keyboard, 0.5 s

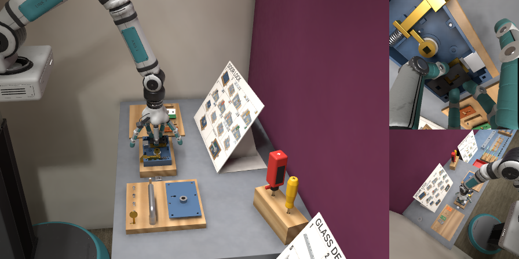R -132 829 1319, -1 100 6, -13 -6 99, 31, tips 0 -26 146, 89 -29 145, 13 18 146, -13 18 146, -89 -29 145. Base. Camera 1713, 1 51 86, 100 -2 0

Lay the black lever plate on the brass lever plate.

> f6 w1 k1 x15 middle 1 0 0
